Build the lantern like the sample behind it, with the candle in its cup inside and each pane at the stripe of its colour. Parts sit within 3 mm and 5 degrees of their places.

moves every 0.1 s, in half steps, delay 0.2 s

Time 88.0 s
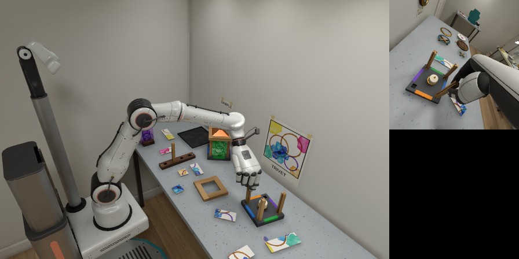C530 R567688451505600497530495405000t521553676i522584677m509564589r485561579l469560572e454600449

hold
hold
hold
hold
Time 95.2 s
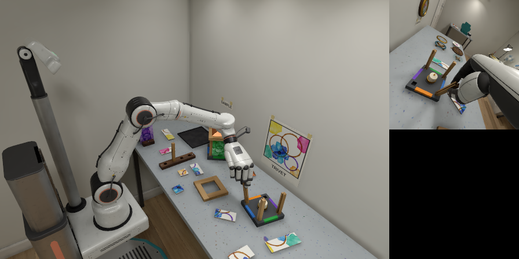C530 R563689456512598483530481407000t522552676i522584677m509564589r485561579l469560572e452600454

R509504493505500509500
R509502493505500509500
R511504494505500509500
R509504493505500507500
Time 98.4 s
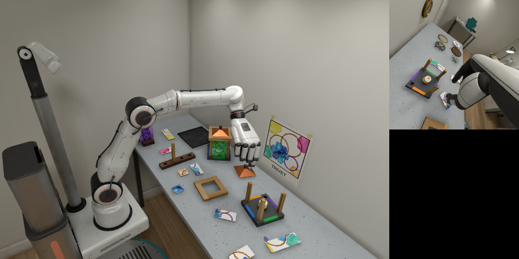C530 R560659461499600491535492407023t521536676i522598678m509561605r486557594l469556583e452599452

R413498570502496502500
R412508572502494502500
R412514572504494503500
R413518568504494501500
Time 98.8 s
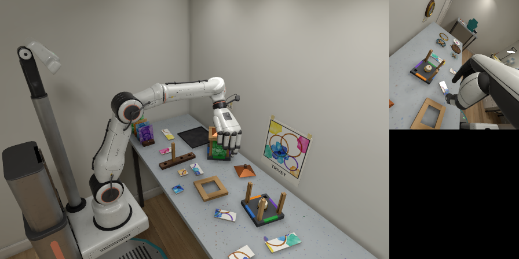C530 R542656476499600492538493408023t521536676i522598678m509561605r486557594l470556584e440594452

R415522568504494501500
R415526568504496503500
R415528568504496503500
R415528566504494503500
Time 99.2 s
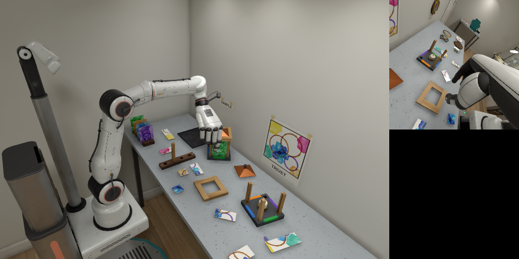C530 R523660492501600494543495410023t521535676i522598678m509561605r486557594l470556584e431591451

R415528568504494503500
R415528568504494503500
R417530569504494503500
R415530566504494501500
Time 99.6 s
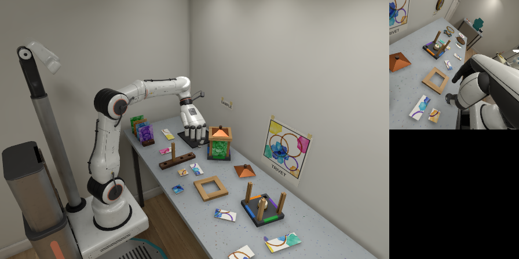C530 R505666508501600496546496411023t521535676i522598678m509561605r486557594l470556584e426591453

R415528568
R420528565504496503500
R424530562504494503500
R434530551504494503500
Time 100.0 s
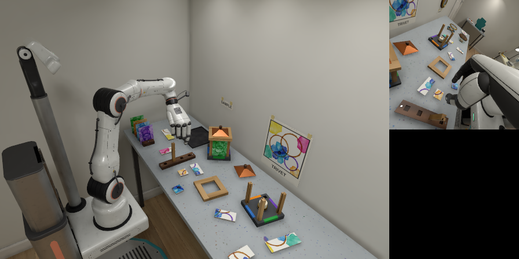C530 R486672523502600497549497413023t521535676i522598678m509561605r486557594l470556584e423591457

R455530535
R477524518
hold
R500502498502498500500
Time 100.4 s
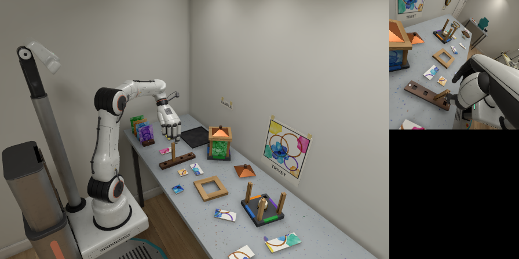C530 R474679533501600498552498415023t521535676i522598678m509561605r486557594l470556584e421593463

hold
hold
hold
hold
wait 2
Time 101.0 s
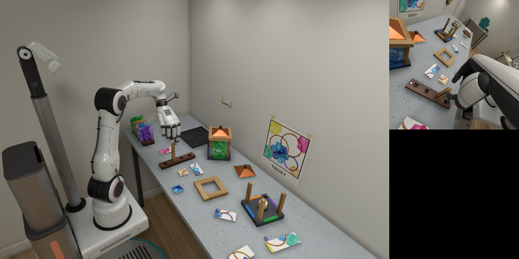C530 R474680534501600499553499415023t521535676i522598678m509561605r486557594l470556584e421593464

R500506498t500504500i499495500
R500516498
R501524496t500504500i500495500
R501526496t500504500i500494500
R500524498i500494500
R500522498t500503500i500494500
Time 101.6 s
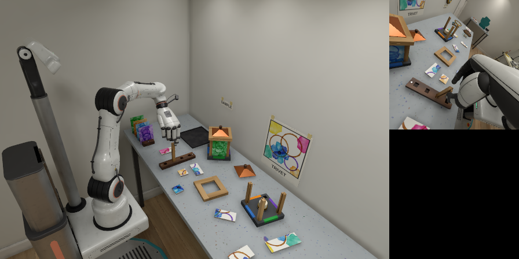C530 R474683534501600499553499415017t521539676i521593678m509561605r486557594l470556584e422593465

R500514498t500503500i501494500
R501508496t500504500i501494500
Rt500504500i501494500
Rt500504500i501494500
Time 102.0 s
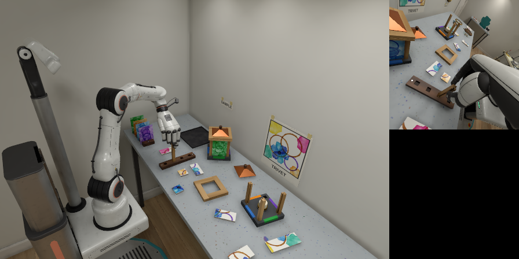C530 R474688534501600499553499415010t521543676i522586678m509562605r486557594l470556584e422594466

R500498498t500504500i501494500
Rt500503499i500495498
Rt501511497i502489496m500500497r500500497l500500498
Rt502518494i503483493m500499495r500500496l501500496
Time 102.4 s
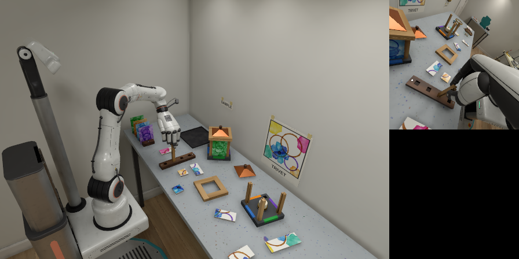C530 R474689534501600499553499415004t522546677i523580679m509562605r486557594l470556584e422594466

Rt502520494i503481493r500500496l501501496
Rt502520494i503480493m500500495r500500496l501501496
R500494498m500500495r500500496l501501497
R500476498r500501496l501501497
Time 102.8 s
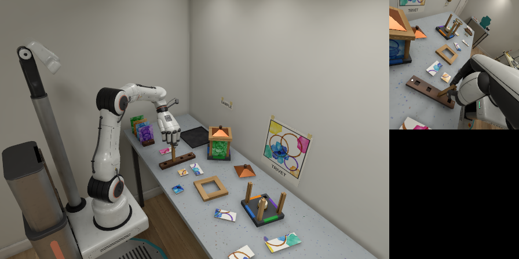C530 R474689534501600499553499415001t522548676i523579678m509561601r486557590l470556581e422594466

R503456496m500500496r500501496l500501497
R512450492500496502500m500500496r500501496l500501497
R525456484498490502500
R553472473495482503500m500501496r500501496l500501497
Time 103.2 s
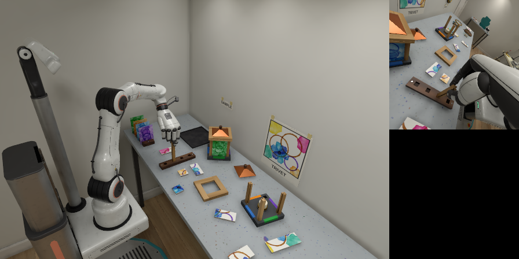C530 R474684534501600499553499415001t521548676i524579679m509561596r486558585l470558577e422593465

R580486461493474503500
R594498451493472503500
R596500450493472503500m500502498r499502499l500501499
R600502448493470505500
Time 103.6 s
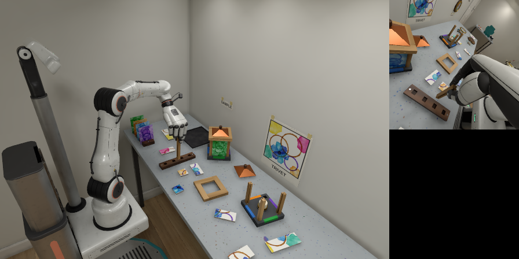C530 R485678528499600496564497423002t521548676i524579679m509562591r486558581l469559573e423592460

R600502448493468505500
R600502450493470503500t503520494r500502499
R598502450493470503500
R598502450493470503500
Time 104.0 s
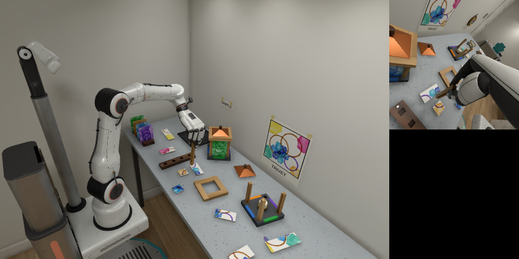C530 R507678517495599490580498439003t521548676i524579679m509564589r486560580l469560572e426591455

R598502450495470503500
R600502450495470505500
R600502450495470505500
R598502452495470505500
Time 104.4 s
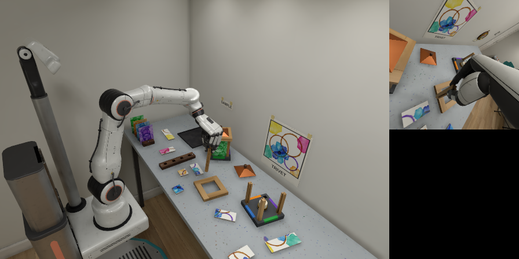C530 R528679506493598483591499459002t522548676i524579679m509564589r486561579l469560572e431592453

R596502452495470505500
R598502452497472506500
R598502450497472506500
R598502450497470508500
